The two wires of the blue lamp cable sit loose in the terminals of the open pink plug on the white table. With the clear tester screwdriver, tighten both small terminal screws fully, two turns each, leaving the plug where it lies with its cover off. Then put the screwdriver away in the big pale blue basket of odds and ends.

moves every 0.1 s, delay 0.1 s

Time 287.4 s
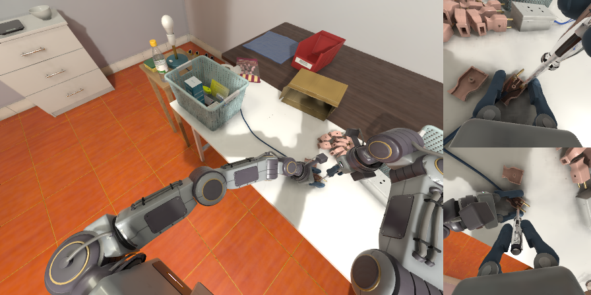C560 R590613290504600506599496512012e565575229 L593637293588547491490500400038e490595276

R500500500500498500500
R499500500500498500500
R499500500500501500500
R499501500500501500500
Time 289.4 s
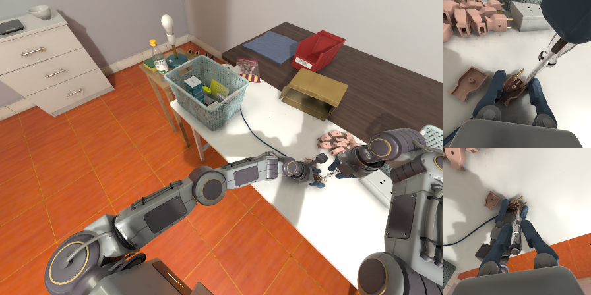C560 R591613291504600506539504408012e563570229 L593637293588547491490500400038e490595276

R502501497502566504500
R501501497501566504500
R500501497501566504500
R499501497501566504500
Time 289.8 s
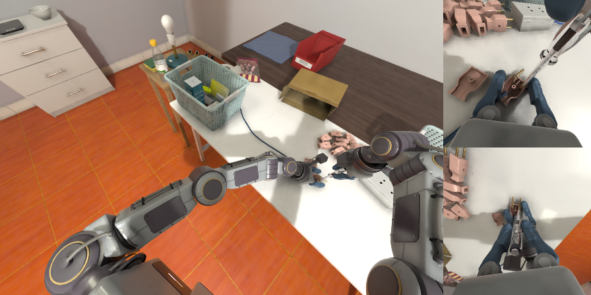C560 R592613290503600506461507408012e560563227 L593637293588547491490500400038e490595276

R499501497502566503500
R498501497502566503500
R498501497502566504500
R498501498502566504500
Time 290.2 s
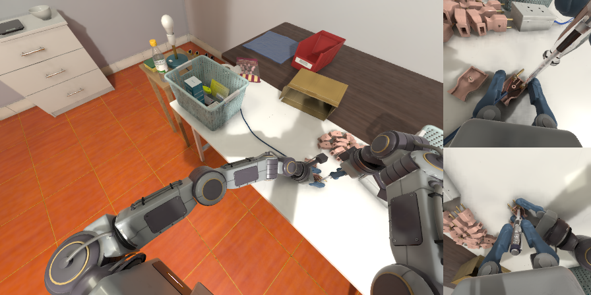C560 R592613289504600506407506463012e557558227 L593637293588547491490500400038e490595276

R497501498502565504500
R497501499502564504500
R497501499502555504500
R498501500501544503500
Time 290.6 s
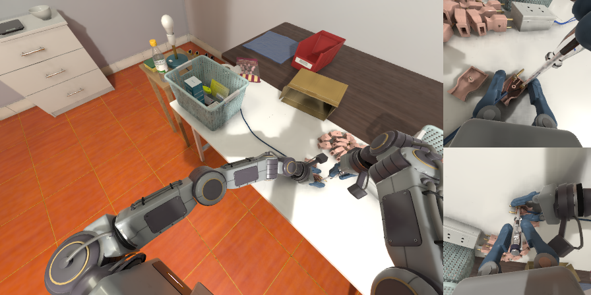C560 R591613288504600506408501539012e556556226 L593637293588547491490500400038e490595276

R498501500501527502500
hold
hold
hold
